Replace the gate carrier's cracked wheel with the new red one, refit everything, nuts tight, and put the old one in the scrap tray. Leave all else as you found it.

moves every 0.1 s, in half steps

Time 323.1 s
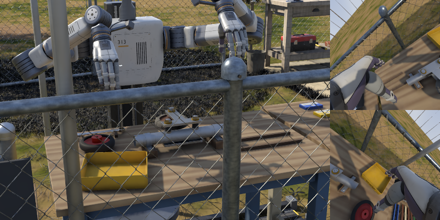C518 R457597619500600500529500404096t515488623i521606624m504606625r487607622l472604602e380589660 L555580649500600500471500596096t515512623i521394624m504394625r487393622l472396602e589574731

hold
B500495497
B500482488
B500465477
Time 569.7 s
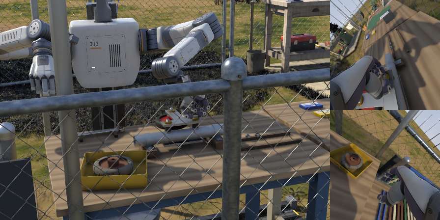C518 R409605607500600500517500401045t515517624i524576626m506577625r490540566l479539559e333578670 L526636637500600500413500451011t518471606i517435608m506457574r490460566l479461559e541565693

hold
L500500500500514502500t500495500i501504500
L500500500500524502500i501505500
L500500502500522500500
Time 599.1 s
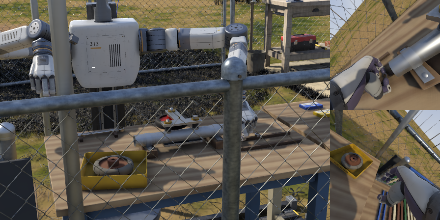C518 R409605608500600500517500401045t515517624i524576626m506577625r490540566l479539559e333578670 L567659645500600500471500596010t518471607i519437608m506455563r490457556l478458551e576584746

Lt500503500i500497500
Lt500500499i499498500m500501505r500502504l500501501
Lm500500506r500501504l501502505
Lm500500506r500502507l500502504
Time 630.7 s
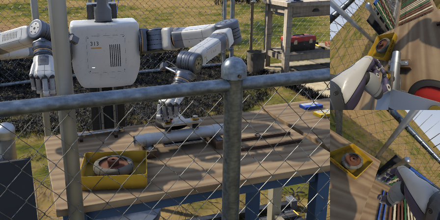C518 R409605607500600500517500401045t515517624i524576626m506577625r490540566l479539559e333578670 L502636629500600500563500578005t517468606i518440608m506455563r490458556l478459551e563576714

L498500500500594500500r499499499
L498500500500606500500
L498500500500620500500e440532423
L496500500498626500500
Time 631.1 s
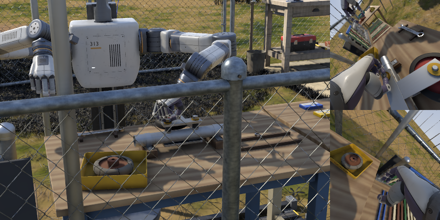C518 R409605607500600500517500401045t515517624i524576626m506577625r490540566l479539559e333578670 L502636629500600500599500516005t518467606i518440608m506455563r490457556l478458551e557585704

L496500500498632500500e403508405
L498500502500632500500
L498500502500628498500
L498500504500614498500e403490439
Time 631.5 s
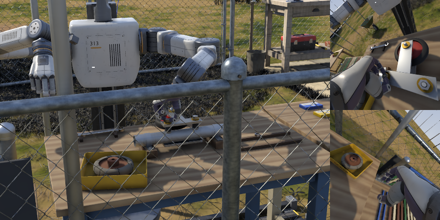C518 R409606607500600500517500401045t515517624i524576626m506577625r490540566l479539559e333577670 L501636629499600500576501435005t518468606i518440608m506455563r490457556l478458551e538587687

L498500504500604498500e416476454
L500500502500598496500e424452468
L500500502498602496500e433438475
L502500502498598496500e447438487
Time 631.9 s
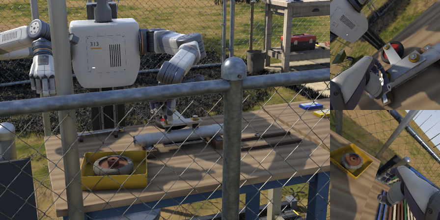C518 R409605607500600500517500401045t515517624i524576626m506577625r490540566l479539559e333578670 L501636629499600500519500402005t518468606i518440608m506455563r490457556l478458551e523580680

L502500502500568498500
L502500500500532498500
hold
hold
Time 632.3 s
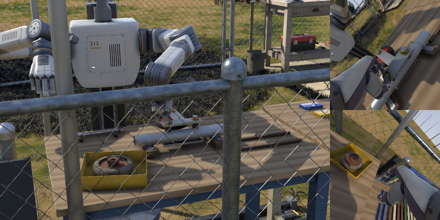C518 R409605607500600500517500401045t515517624i524576626m506577625r490540566l479539559e333578670 L501636630498600501489501401005t519468606i518440608m506455563r490457556l478458551e519575679

hold
hold
hold
L504500500
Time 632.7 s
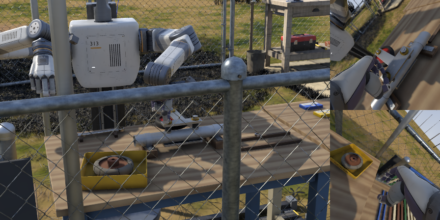C518 R409605608500600500517500401045t515517624i524576626m506577625r490540566l479539559e333578670 L501636630499600500489500401005t518468606i518440608m506455563r490457556l478458551e519575679

hold
hold
hold
L502498498500494498500t499496498i501505498
L502498498500482498500t500498499i500502499
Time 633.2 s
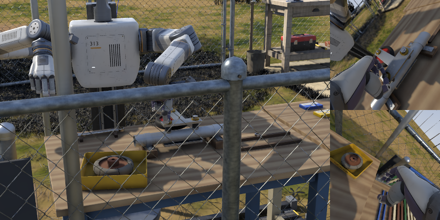C518 R409605608500600500517500401045t515517624i524576626m506577625r490540566l479539559e333578670 L501636629500600500490500401005t518468606i518440608m506455563r490457556l478458551e519575679

L502498498498442500500t500501500i500499500e518504505
L502500498498400502500t501504501i500497499
L504500498500372502500t501504500i500497499e571508529
L504500498500366502500
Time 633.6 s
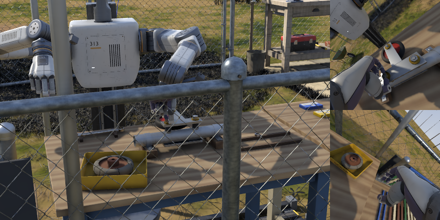C518 R409605607500600500517500401045t515517624i524576626m506577625r490540566l479539559e333578670 L502636629500600499542499409010t518471607i518437607m506455563r490457556l478458551e526577682

L502500498500366500500
L502498498500366502500
L502498498500366502500
L502498498498364502500e601472597
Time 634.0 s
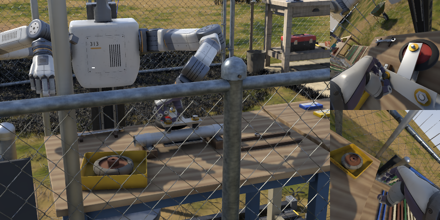C518 R409605607500600500517500401045t515517624i524576626m506577625r490540566l479539559e333578670 L502636628501600500597499475011t518472607i518436607m506455563r490457556l478458551e547576695

L502498500498370502500
L502498502498376502500i500500501e554440581
L500498502498390502500
L498498502498404502500
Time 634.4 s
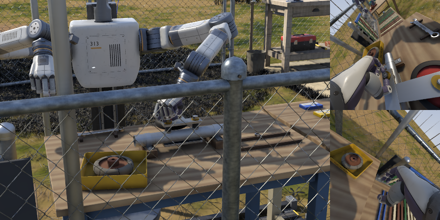C518 R409605608500600500517500401045t515517624i524576626m506577625r490540566l479539559e333578670 L503636628501600501584499554011t518472607i518436608m506455563r490457556l478458551e558566710

L498500502498414500500i500499500m500501502r500501501l500501501e469398520
L500500502500424500500m500501505r500501502
L502498502500436500500t499500500m500502507r500502506l501502505e448412499
L500500502500446500500m500500506e470456497
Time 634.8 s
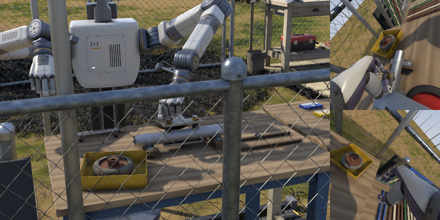C518 R409605608500600500517500401045t515517624i524576626m506577625r490540566l479539559e333578670 L503636629500600500547500588011t518472607i518435608m506456568r490459558l478460552e550547712

L500502502500450500500m500500505e486482497
L502500500500450500500m500500504r500500502l500500502e490492494
L500500500500444500500r500500502l500500502e500508494
L498500500500428500500e511534485
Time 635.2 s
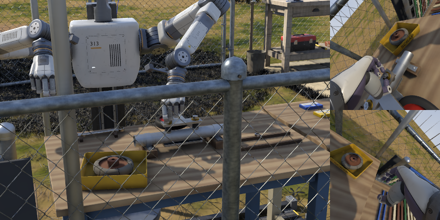C518 R409605608500600500517500401045t515517624i524576626m506577625r490540566l479539559e333578670 L503636629500600500520500598011t517472607i518435608m506456573r490459562l478461556e549546711

L500500500500410500500m500500501r500500502l501500502e513556471
L502498498498392500500r500500502e502570452
L502500500498378500500r500500502l501500502e469554433
L498500502500368500500
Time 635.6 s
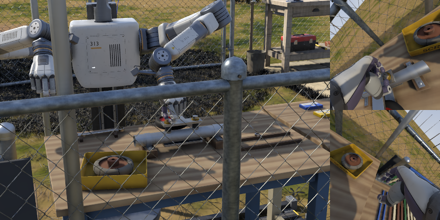C518 R409605608500600500517500401045t515517624i524576626m506577625r490540566l479539559e333578670 L503636629500600500460500592011t517472607i518435608m506457574r490459565l479461558e549557703

L496500502502368500500e410506420
L494500502502366500500t500499500
L496502502502364500500e407514432
L496502502502366500500e413520442
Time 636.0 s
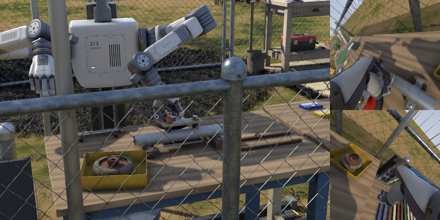C518 R409605608500600500517500401045t515517624i524576626m506577625r490540566l479539559e333578670 L503635630499600499404500528011t517471607i518435608m506457574r490459566l479461559e533559690

L496502500502366500500
L496502500502398500500
L498502500502446500500
L500500500500484500500
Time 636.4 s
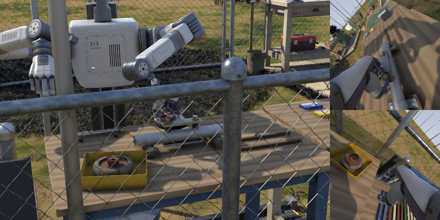C518 R409606607500600500517500401045t515517624i524576626m506577625r490540566l479539559e333578670 L502636630500600500413500451010t517471607i518435608m506457574r490459566l479461559e522564683

hold
hold
hold
L500500498500498500500i500501500
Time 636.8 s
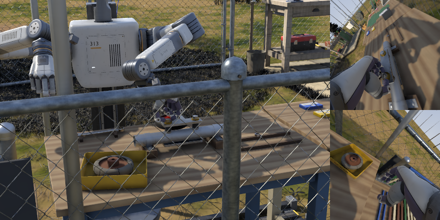C518 R409605608500600500517500401045t515517624i524576626m506577625r490540566l479539559e333578670 L502636630500600500413500451010t517471607i518435608m506457574r490459566l479461559e522564683

L500500500500492500500t500496500i500505500
L500500500500486500500
Lt500496500i500505500
Lt501502500i501505500
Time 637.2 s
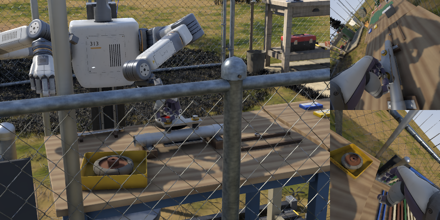C518 R409605608500600500517500401045t515517624i524576626m506577625r490540566l479539559e333578670 L502636630500600500416500445006t517468607i518439608m506457574r490459566l479461559e522565682

L500500500500506500500t501501499i501502499
L502500500500518500500t501498498i501504498m500500498r500500499l500500499e504488506
L502500500500558500500t501494497i501506496m500500497r500500497l500500497
L502500500500598500500m500500497l501500497e538460530
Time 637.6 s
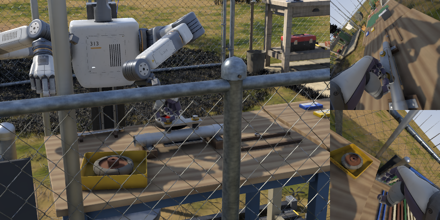C518 R409605608500600500517500401045t515517624i524576626m506577625r490540566l479539559e333578670 L502636630500600500412500452006t518469606i519440608m506457573r490459565l479461559e523563683

L502500500500624500500t500493497i501508496m500500497r500500497
L504500500500630500500m500500497r500500497l501499498
L504500500500632500500m500500497l500500498e579474560
L504500498500630500500m500500497r500500497l500500498
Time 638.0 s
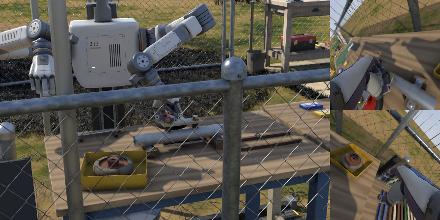C518 R409605608500600500517500401045t515517624i524576626m506577625r490540566l479539559e333578670 L502636630500600500408500540005t518468606i518440608m506457569r490459561l479460555e536557693

L504500498500632500500m500500497r500499497l500500498e592496576
L504500498500630500500
L502500498500622500500m500500497r500499497l500499498e580518574
L502500498500612502500
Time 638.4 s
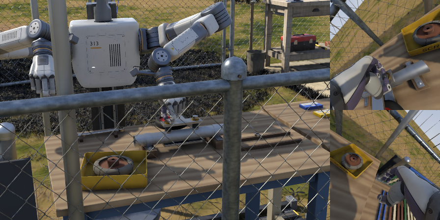C518 R409605608500600500517500401045t515517624i524576626m506577625r490540566l479539559e333578670 L503636629501600501469500595005t518468606i518440608m506456565r490459558l479460553e552558706

L502500498498600502500e546518550
L502500498498588502500m500499498r500499499l500499499
L502500498498578500500
L502500498500574502500e529554515
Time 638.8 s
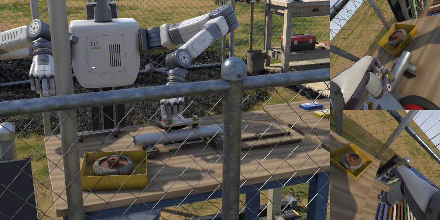C518 R409605607500600500517500401045t515517624i524576626m506577625r490540566l479539559e333578670 L502636629501600500524500597005t518468606i518440608m506456563r490458557l478459552e559561714

L500500498500574502500e528584505
L502500498500578502500e522592497
L502500498500580500500
L502500498500586500500
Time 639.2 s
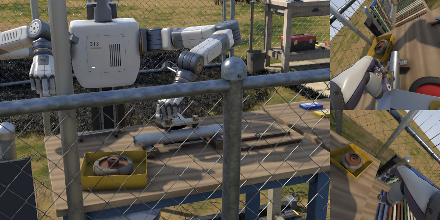C518 R409605607500600500517500401045t515517624i524576626m506577625r490540566l479539559e333578670 L502636629500600500572500569005t518468606i518440608m506455562r490458556l478459551e563576713

L500500498500596500500
L500500498500606500500
L500500498500618500500e436526421
L500502500500626500500
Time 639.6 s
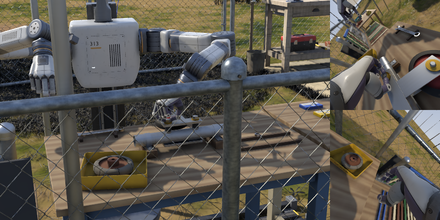C518 R409605608500600500517500401045t515517624i524576626m506577625r490540566l479539559e333578670 L502636629500600499600500509005t518468606i518440608m506455562r490458556l478459551e556584703

L498502500502632500500e397506407
L500502500502632498500
L500502502502632498500
L500502502500628498500e393490435
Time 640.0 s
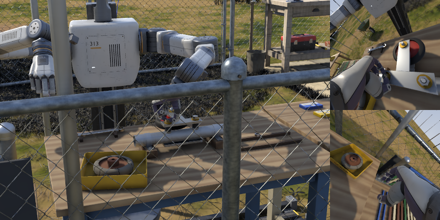C518 R409605608500600500517500401045t515517624i524576626m506577625r490540566l479539559e333578670 L501636629499600499571500430005t518468606i518440608m506455562r490458556l478459551e536585686

L500502502502618498500e406466455
L500500502500608496500e422442468
L502500502500578496500e447446483
L502500500500544498500t496494497r500499499
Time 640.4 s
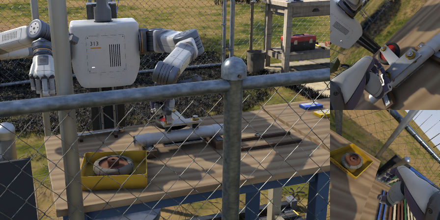C518 R409605608500600500517500401045t515517624i524576626m506577625r490540566l479539559e333578670 L501636629500600500509500400006t521468607i518439608m506455562r490458556l478459551e522577680

hold
hold
hold
Lt497495497i501507497
Lt499499499i500502499
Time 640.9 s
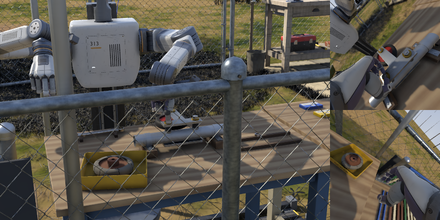C518 R409605608500600500517500401045t515517624i524576626m506577625r490540566l479539559e333578670 L502636629499600500503500400006t519468607i518439608m506455562r490457556l478459551e521576680

Lt501501500i500499500
Lt500504500i499497500
Lt500505500i499495500
hold
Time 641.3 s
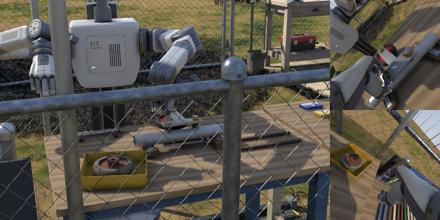C518 R409605608500600500517500401045t515517624i524576626m506577625r490540566l479539559e333578670 L501636629499600500503500400011t520472607i518436608m506455562r490457556l478459551e520576679

Lt500501500
hold
L500496500
L500480500i500499500m500500502r500501501l500501501e494480500
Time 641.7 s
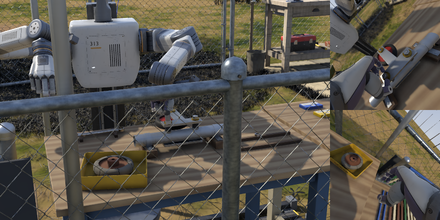C518 R409605608500600500517500401045t515517624i524576626m506577625r490540566l479539559e333578670 L501636629500600500503500400013t520473607i517434608m506455562r490457556l478459551e520576679

L502460502500492500500t499500500m500501505r500502504l500500503e496464504
L510444504500468498500t498500500i500500499m500502507l500501503e509458512
L526446509500438500500m500501507r500501507l501502504e541472520
L565464517500406500500t499499500m500500506r500501505l501502505e588482544
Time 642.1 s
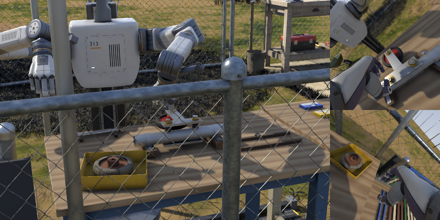C518 R409605608500600500517500401045t515517624i524576626m506577625r490540566l479539559e333578670 L504626630500600500529500404013t518473607i517433608m506457570r490459562l478461555e522570681

L597486527500388502500m500499504r500501504l501501504e628490570
L618500534500380502500m500499503r500500502e649506593
L620500536500378502500r500500502l500500502e648514613
L618498536500378500500m500500501e634518624
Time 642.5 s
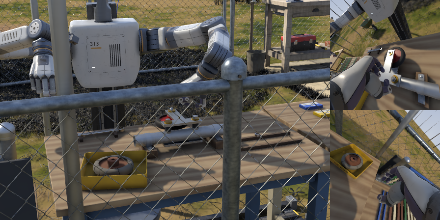C518 R409605607500600500517500401045t515517624i524576626m506577625r490540566l479539559e333578670 L523625635500600500583500444012t518472607i517433608m506456574r490460565l479461559e548570698

L616498534500378500500e615512633
L616500534500380500500e597510641
L616500534500380502500e579508644
L618500536500378500500e565512641
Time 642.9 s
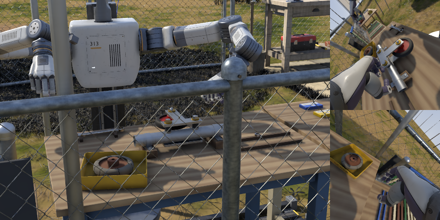C518 R409605607500600500517500401045t515517624i524576626m506577625r490540566l479539559e333578670 L548625643500600500595500531012t518472607i517433608m506456574r490460566l478461560e568572724

L614504534500378500500e549516634
L610514531500378500500e536528626
L601528525500380500500
L591546518500386500500
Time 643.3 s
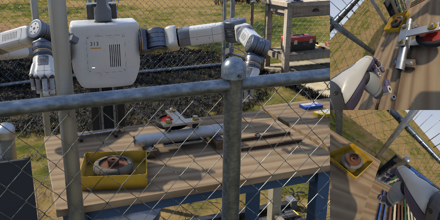C518 R409605608500600500517500401045t515517624i524576626m506577625r490540566l479539559e333578670 L569629648500600501543500590012t518472607i517433608m506456574r490460566l478461560e575576748

L581558512500392500500
L571570509500398498500e506530536
L562572507500404498500e505530516
L544568504500432498500e500516500
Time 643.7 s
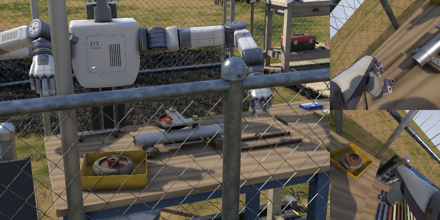C518 R409605608500600500517500401045t515517624i524576626m506577625r490540566l479539559e333578670 L582641650499600500479500598012t518472607i517433608m506456574r490460566l478461560e577582756

L524562501500464498500e502510492
L508540500e500504492
hold
hold
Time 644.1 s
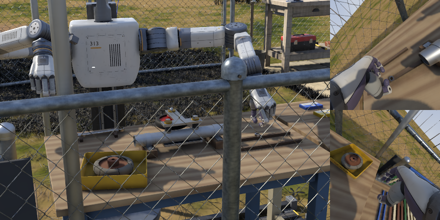C518 R409605607500600500517500401045t515517624i524576626m506577625r490540566l479539559e333577670 L584648650500600500471500596012t518472607i517433608m506456574r490460566l478461560e577583755

hold
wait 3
L498500500
hold
hold
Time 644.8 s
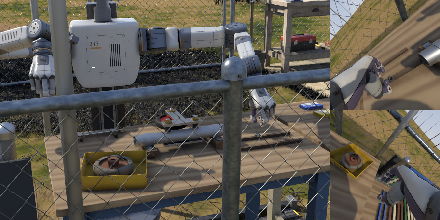C518 R409605608500600500517500401045t515517624i524576626m506577625r490540566l479539559e333577670 L584648650500600500471500596012t518472607i517433608m506456574r490460566l478461560e577583755

hold
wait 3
L500522500500494500500
L500542502500488500500
L498552502
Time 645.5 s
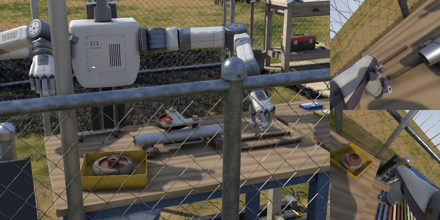C518 R409605608500600500517500401045t515517624i524576626m506577625r490540566l479539559e333577670 L584653651500600500466500594012t518472607i517433608m506456574r490460566l478461560e577584754

L500544500500494500500
L500536500
L500528500
L498516500
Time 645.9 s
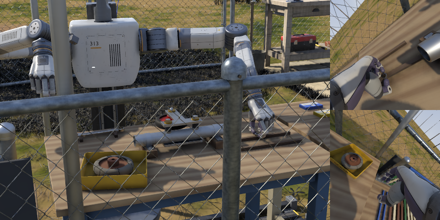C518 R409605608500600500517500401045t515517624i524576626m506577625r490540566l479539559e333577670 L584660651500600500465500594012t518472607i517433608m506456574r490460566l478461560e577585752

hold
hold
hold
Lt500495499i501505500
hold
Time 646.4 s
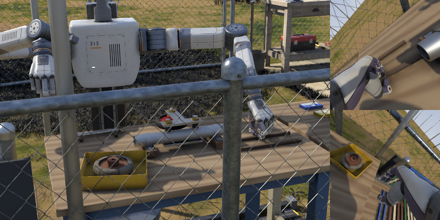C518 R409605608500600500517500401045t515517624i524576626m506577625r490540566l479539559e333577670 L584660651500600500465500594009t518470606i518436608m506456574r490460566l478461560e577585752

Lt500496500
Li500505500
Lt500502499i500502499
Lt500498498i501505498m500500498r500500498l501499498
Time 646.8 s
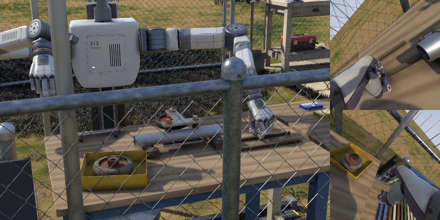C518 R409605608500600500517500401045t515517624i524576626m506577625r490540566l479539559e333577670 L584660651500600500465500594006t518469606i518439608m506456574r490460566l478461560e577585752

Lt500493496i501507496m500500497r500500497
Lt500491496i501507496m500500497l501500497
Lt501491496i502509496m500500497r500500497l500500497
Li502510496m500500497r500500497
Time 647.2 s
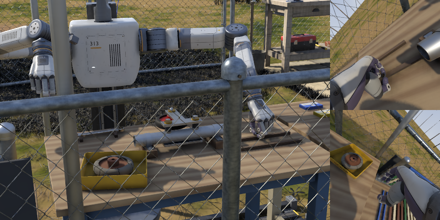C518 R409605607500600500517500401045t515517624i524576626m506577625r490540566l479539559e333577670 L584660651500600500465500594003t518466605i519440607m506456570r490460562l479461556e577585752

Lt501492497m500500497l500500498
Lm500500497r500500497l501499498
Lm500500497l501499498
L500498500
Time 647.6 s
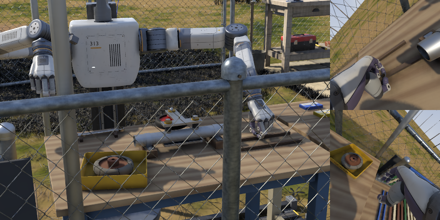C518 R409605607500600500517500401045t515517624i524576626m506577625r490540566l479539559e333577670 L584660651500600500465500594003t518466605i519440608m506456566r491460559l479460553e577585752

L500488500m500500497r500499498l500500498
L500474500
L498452500500498500500
L496432498500496500500m500499498r499499499l500499499
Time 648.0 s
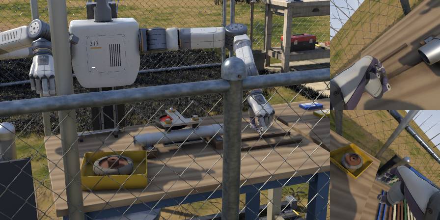C518 R409605608500600500517500401045t515517624i524576626m506577625r490540566l479539559e333577670 L583654651500600500464500593003t518466605i519440608m507456564r491459557l479460552e577584753

L490404496500494500500
L478388495500492502500
L445394491500482500500r500499499l500499499
L411414484500472500500
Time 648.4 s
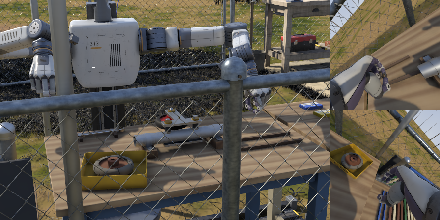C518 R409605608500600500517500401045t515517624i524576626m506577625r490540566l479539559e333577670 L579636650500600500459500591004t518466605i519440608m507455562r490458557l478458551e577582755

L383444480500466500500
L371462478500464500500e486460427
L365476487502462500500
L364480497502460500500
